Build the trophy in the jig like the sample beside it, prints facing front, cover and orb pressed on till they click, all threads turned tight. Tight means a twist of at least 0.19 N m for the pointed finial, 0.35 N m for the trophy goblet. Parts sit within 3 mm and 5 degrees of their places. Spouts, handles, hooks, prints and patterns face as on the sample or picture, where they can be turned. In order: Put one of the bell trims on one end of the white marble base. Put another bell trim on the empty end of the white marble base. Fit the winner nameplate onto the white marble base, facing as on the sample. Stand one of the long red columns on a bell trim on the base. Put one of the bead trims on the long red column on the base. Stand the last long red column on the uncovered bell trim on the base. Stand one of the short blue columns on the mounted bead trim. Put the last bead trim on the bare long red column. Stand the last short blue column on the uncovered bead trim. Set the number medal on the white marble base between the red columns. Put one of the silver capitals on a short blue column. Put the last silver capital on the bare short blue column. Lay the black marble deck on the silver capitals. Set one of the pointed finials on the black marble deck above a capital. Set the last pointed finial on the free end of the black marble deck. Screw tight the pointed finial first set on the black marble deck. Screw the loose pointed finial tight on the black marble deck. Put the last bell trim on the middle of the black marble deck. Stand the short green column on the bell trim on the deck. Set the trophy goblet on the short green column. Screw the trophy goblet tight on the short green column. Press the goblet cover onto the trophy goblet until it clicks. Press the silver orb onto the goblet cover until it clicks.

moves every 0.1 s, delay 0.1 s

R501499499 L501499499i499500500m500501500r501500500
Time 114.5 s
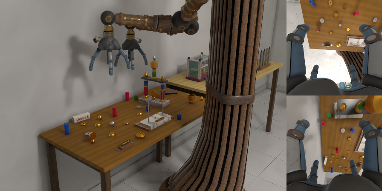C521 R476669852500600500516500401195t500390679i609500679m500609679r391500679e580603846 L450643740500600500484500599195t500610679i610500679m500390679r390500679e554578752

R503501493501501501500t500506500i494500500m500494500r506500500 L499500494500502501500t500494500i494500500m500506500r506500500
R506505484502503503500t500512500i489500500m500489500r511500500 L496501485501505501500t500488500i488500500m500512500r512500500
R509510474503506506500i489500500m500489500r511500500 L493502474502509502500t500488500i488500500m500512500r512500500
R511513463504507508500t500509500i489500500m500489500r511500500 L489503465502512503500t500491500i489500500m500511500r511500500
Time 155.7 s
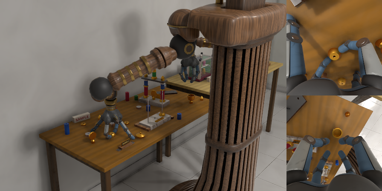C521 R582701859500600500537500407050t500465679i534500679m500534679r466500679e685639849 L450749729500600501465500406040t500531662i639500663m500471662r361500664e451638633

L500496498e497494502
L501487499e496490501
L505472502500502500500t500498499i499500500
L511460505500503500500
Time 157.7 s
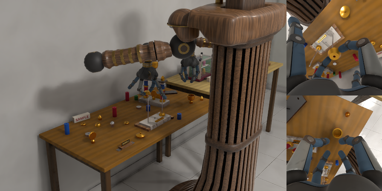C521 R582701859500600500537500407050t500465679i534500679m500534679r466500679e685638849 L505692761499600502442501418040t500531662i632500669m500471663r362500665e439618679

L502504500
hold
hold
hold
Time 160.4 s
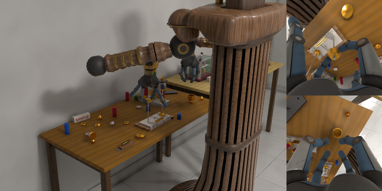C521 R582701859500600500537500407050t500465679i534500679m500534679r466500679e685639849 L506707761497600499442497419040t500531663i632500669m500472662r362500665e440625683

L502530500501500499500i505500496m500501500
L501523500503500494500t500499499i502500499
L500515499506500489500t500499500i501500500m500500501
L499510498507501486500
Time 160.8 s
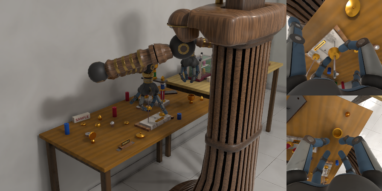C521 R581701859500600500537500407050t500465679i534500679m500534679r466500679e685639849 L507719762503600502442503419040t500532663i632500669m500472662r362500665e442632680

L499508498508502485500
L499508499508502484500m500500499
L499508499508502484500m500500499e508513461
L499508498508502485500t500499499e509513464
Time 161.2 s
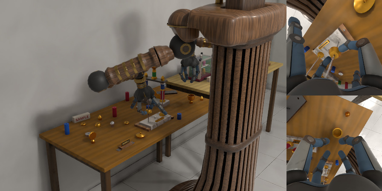C521 R582701859500600500537500407050t500465679i534500679m500534679r466500679e685639849 L507723762526596512443526422040t500532664i631500670m500472663r362500665e445639662

L499508498508502485500e511515468
L499508498509503485500e513516472
L498510498508503486500e514518477
L499519499505502491500
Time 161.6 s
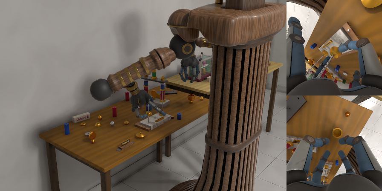C521 R581701859500600500537500407050t500465679i534500679m500534679r466500679e685639849 L507726762547585522448547429040t500531663i631500670m500472662r362500665e450645648

L501527500
L501523499t500499500
L501515499
L501507499
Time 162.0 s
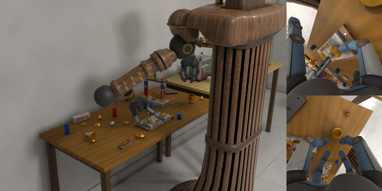C521 R581701859500600500537500407050t500465679i534500679m500534679r466500679e685639849 L507736762552582524450552431039t500531663i631500670m500472662r362500665e454652645

Lt500499500
hold
hold
hold
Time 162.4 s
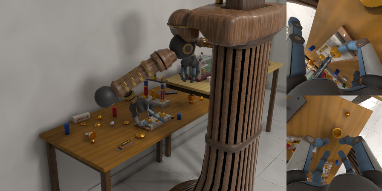C521 R581701859500600500537500407050t500465679i534500679m500534679r466500679e685639849 L507737762552582524450552431039t500531663i631500670m500472662r362500665e455653645

hold
L500500500
hold
hold
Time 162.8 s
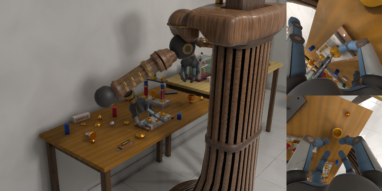C521 R581701859500600500537500407050t500465679i534500679m500534679r466500679e685639849 L507737762552582524450552431039t500530663i631500670m500472662r362500665e455653645

R500498499t500503500i497500500m500497500r503500500 L500499498t500503500m500497500
R499497498t500508500i495500500m500491500r505500500 L498497496t500506503m500495501
Rt500510500i494500500m500495500r506500500 L498493496
R499497498t500505500i494500500m500494500r506500500 L499487498t500502501i504500497m500496501r498500498
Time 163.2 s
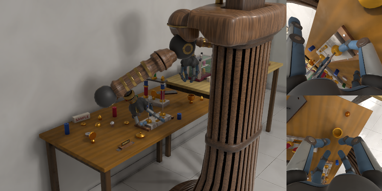C521 R581701859500600500537500407041t500470679i531500679m500530679r469500679e685639849 L506736761552582524450552431046t500534664i631500670m500469663r362500665e455652644

Rt500504500i494500500m500495500r506500500 L500478499i508500494m500498501r495500496
R499497498t500503499i495500498m500495498r505500498 L501473499500500501500i511500492m500498501r494500495e491484502
Rt500513494i483500491m500482491r517500491 L502478499496498507500r492500493e487480511
R500497498t500503499i494500498m500494498r506500498 L502485500493497512500i509500493e485479522
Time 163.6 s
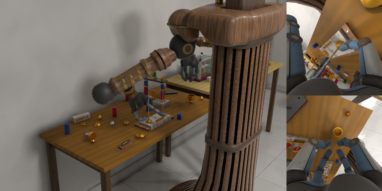C521 R581700858500600500537500407029t500476678i525500678m500524678r475500678e684638849 L506727761550584524449550430049t500535665i638500664m500466664r358500662e452648644

R500498498t500508496i487500494m500486494r514500494 L502490501493497514500i505500496e485480529
R499498498t500493504i507500505m500508505r493500505 L502491501492497514500i505500496r497500497
R499497498 L503491500492497515500r496500497
R499497498r490500505 L502491500493498515500
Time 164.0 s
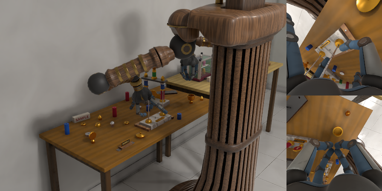C521 R580699858500600500537500407016t500480677i517500676m500516676r483500676e684638850 L506723761530594515444530422050t500535665i645500658m500466664r357500660e446639654

R499497498t500498501 L502491500493499515500i501500499r497500497
R497496496 L501491499492499515500i502500498r499500499
R487489488i501500500e488487514 L502490499492499515500
R476482478e475476525 L501487499493500514500
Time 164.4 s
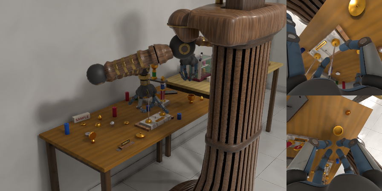C521 R579698857500600500536500407028t500476679i523500679m500523679r476500679e683638850 L506719761507600504442507419050t500535665i644500660m500466664r354500657e442633672

R468480471e464484526 L500479499496500508500i503500497
R464481466e457496523 L500471499
R463484463e453488524 L500467498
R464487462e452478525 L500468498
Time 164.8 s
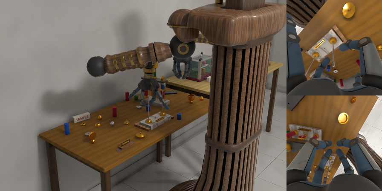C521 R565690844500600501537500407028t500476679i524500679m500523679r476500679e669631861 L506709761497600499442498418050t500535665i643500660m500466664r354500657e441626683

R464488462e448487520 L501474499
R464490462e445499514 L501480499
R465492461 L501478499
R466494460e442491509 L499473498
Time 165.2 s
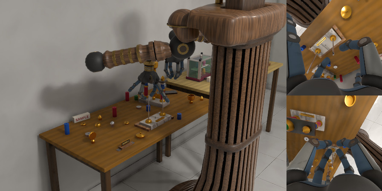C521 R549685827500600501537501407028t500476679i524500679m500523679r476500679e646625869 L506698761497600499442498419050t500535665i643500660m500466664r354500657e439620684

R466495459e440481508 L491474495
R467495458500501500500e440489503 L482480490
R467497457499502501500e442501496 L470486483
R467499457499502501500 L459490479
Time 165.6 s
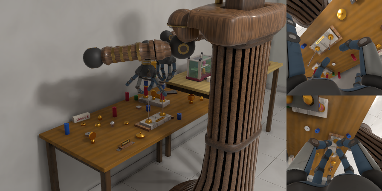C521 R534683809501600501536501407028t500476679i524500679m500523679r476500679e619621872 L500688758497600499442498419050t500535665i643500660m500466664r354500657e438613680

R469500457500502501500 L454493476e499488447
R470501457500503500500 L452496476e501488446
R470502457500503500500 L452498476500500500500e505492451
R471503457500503501500 L453500477e506492454
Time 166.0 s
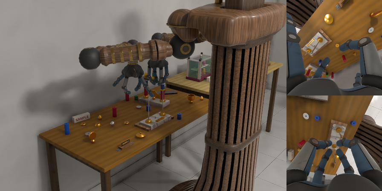C521 R520684790501600501532500405028t500476679i524500679m500523679r476500679e594623866 L480685748498600499442498419050t500535665i643500660m500466664r354500657e438608657

R472505457499503501500 L453501477500500500500
R473506457499503501500 L453501477
R474507456500503501500 L454501477
R475508456500503501500e458506470 L454503477e509497470
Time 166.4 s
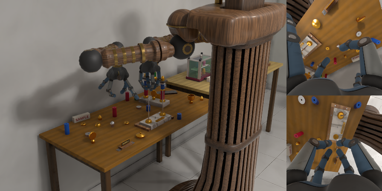C521 R507686771501600501527500404028t500476679i524500679m500523679r476500679e571626855 L458686737499600499441499419050t500535665i643500660m500466664r354500657e442605637

R475510456499503501500e461505469 L454504477e509497474
R476511457499503501500 L454504478501500500500e509498477
R477512457500503501500 L454504478
R477513456500503501500 L454505477
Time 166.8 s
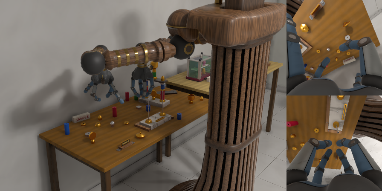C521 R496691751501600501522500403028t500476679i524500679m500523679r476500679e553628840 L437688727500600500441500419050t500535665i643500660m500466664r354500657e446604625

R478516456499503502500 L454507477
R480517457499503502500 L455508478e504502492
R481519457499503501500e476507461 L457510479e501502496
R481520457500503501500e477507460 L460511481e502505500
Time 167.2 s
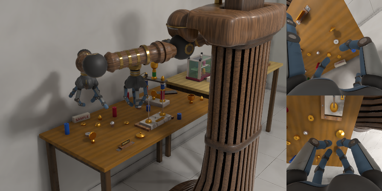C521 R486699731501600500518500402028t500476679i524500679m500523679r476500679e540632823 L417692716500600500441501419050t500535665i643500660m500466664r354500657e449605619

R482523458500503501500e480509459 L468513485e500508501
R483525458499503501500e484511460 L477513489
R485527460499503502500e487512460 L488511494
R487530462499503502500e492519459 L496508498
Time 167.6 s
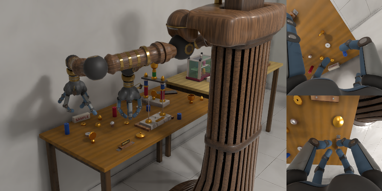C521 R478709712501600500513500401028t500476679i524500679m500523679r476500679e530636804 L403698709500600500441501419050t500535665i643500660m500466664r354500657e450607618

R489533467500503502500e496521461
R492534472500502501500e497517466 L502500501500500500500
R494531481499502501500e499513475
R496526489
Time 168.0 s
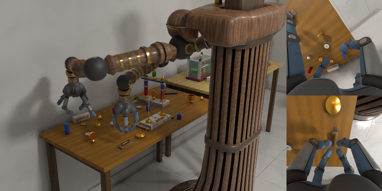C521 R474724697501600501509501400028t500476679i524500679m500523679r476500679e528643787 L403700709500600500441500419050t500535665i643500660m500466664r354500657e450608618

R499518496
R501512499
hold
R501501501500501501500
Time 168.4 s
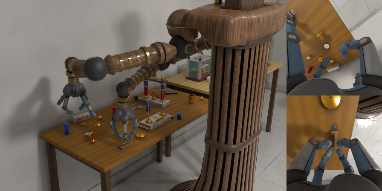C521 R473732695501600500508500400028t500476679i524500679m500523679r476500679e529647782 L403700709500600500441500419050t500535665i643500660m500466664r354500657e450608618

hold
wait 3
L502498500
R502499501 L502498501
hold
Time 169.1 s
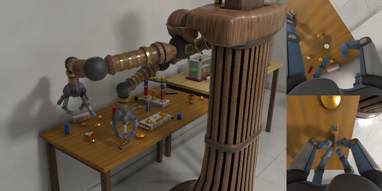C521 R473732696500600500508500400028t500476679i524500679m500523679r476500679e529647783 L403700709500600500442500419050t500535665i643500660m500466664r354500657e450608618

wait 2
Lt500503502i502500498m500497503r502500501
Lt500519512i494500505m500481512r510500508
Lt500543517i480500513m500453518r522500515
Lt500560513i471500516m500435513r530500518
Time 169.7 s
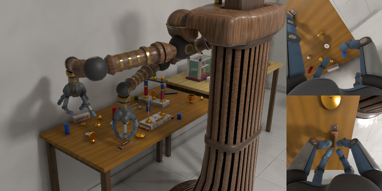C521 R473732696500600500508500400028t500476679i524500679m500523679r476500679e529647783 L403700710500600500441500419059t500540668i642500661m500461668r357500660e450608618

Lt500555503i474500513m500448504r528500515
Lm500465496r517500508
Lt500515496i495500501
hold
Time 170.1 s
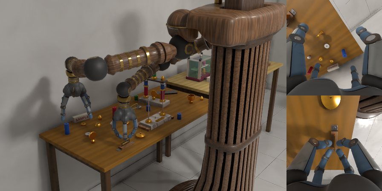C521 R473732696500600500508500400028t500476679i524500679m500523679r476500679e529647783 L403700710500600500441500419187t500605680i611500679m500398681r388500678e450608619

Lt500502499
Lt500501500m500499500
hold
R501500500 Lt500491500i494500500m500507500r506500500
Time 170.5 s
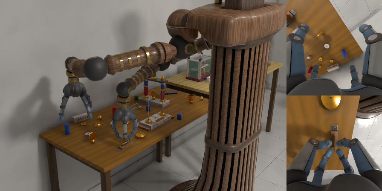C521 R473732696500600500508500400028t500476679i524500679m500523679r476500679e529647783 L403700710500600500441500419195t500610679i610500679m500390679r389500679e450608619

R501503500 Lt500487500i489500500m500513500r512500500
R502507500 Li489500500m500512500r512500500
R502510500 Lt500492500i490500500m500511500r511500500
R502512500 Lt500495500i489500500m500512500r511500500
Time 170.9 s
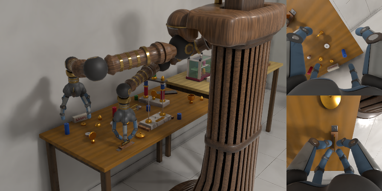C521 R473734696500600500508500400028t500476679i524500679m500523679r476500679e529648782 L403700710500600500441500419175t500597679i599500679m500402679r402500679e450608619

R501512500 Lt500495500i489500500m500512500r512500500
R501510500 Lt500495500i490500500m500512500r511500500
R501507500 Lt500493500i490500500m500512500r512500500
R501505500 Lt500493500i489500500m500512500r512500500
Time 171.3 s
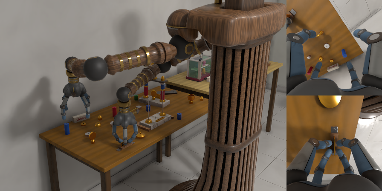C521 R473739696500600500508500400028t500476679i524500679m500523679r476500679e530650781 L403700710500600500441500419154t500590679i586500679m500416679r415500679e450608619

Lt500492500i489500500m500512500r512500500
Lt500491500i489500500m500512500r512500500
Lt500491500i489500500m500512500r512500500
Lt500491500i489500500m500512500r512500500
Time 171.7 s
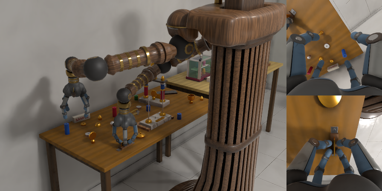C521 R473741696500600500508500400028t500476679i524500679m500523679r476500679e531651781 L403700710500600500441500419130t500580679i574500679m500430679r429500679e450608619

Lt500491500i488500500m500512500r512500500
Lt500490500i488500500m500512500r512500500
Lt500489500i488500500m500512500r512500500
Lt500488500i487500500m500512500r512500500
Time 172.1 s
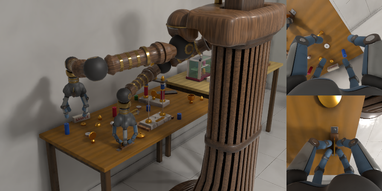C521 R473741696500600500508500400028t500476679i524500679m500523679r476500679e531651781 L403700710500600500441500419105t500569679i560500679m500444679r443500679e450608619

Lt500488500i487500500m500512500r512500500
Lt500488500i487500500m500512500r512500500
Lt500488500i487500500m500512500r513500500
Lt500488500i486500500m500512500r513500500
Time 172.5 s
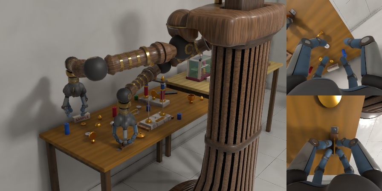C521 R473741696500600500508500400028t500476679i524500679m500523679r476500679e531651781 L403700710500600500441500419076t500554679i545500679m500458679r457500679e450608619

Lt500488500i487500500m500506500r511500500
Rt500504500i497500500m500496500r504500500 Lt500488500i493500499m500506500r506500500
Rt500506500i495500500m500495500r505500500 Lt500488500i494500499m500504500r504500500
Rm500494500r505500500 Lt500499500i496500499m500503499r503500499
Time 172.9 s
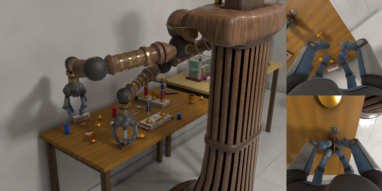C521 R473741696500600500508500400025t500478679i523500679m500522679r477500679e531651781 L403700710500600500441500419052t500539679i532500679m500467679r468500679e450608619

Rt500506500i495500500m500494500r506500500 Lt500498499i493500498m500507498r506500498
Rt500506500i495500500m500494500r506500500 Lt500497500i499500500m500501500r501500500
Rt500506500i495500500m500494500r506500500
Rt500506499i494500499m500494499r506500499 Lt500496500
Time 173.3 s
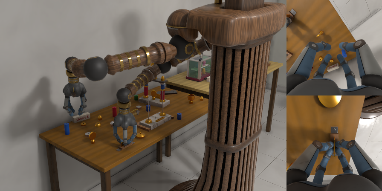C521 R473741696500600500508500400011t500485679i517500679m500516680r484500680e531651781 L403700710500600500441500419043t500534679i528500678m500472678r472500678e450608619

Rt500501499i497500500m500499499r507500499 Lt500499499i499500499m500501499r501500499
Rt500504497i496500497m500494496r505500497 Lt500498500i501500500m500499500r499500500
Ri495500497m499493496r505500497
hold
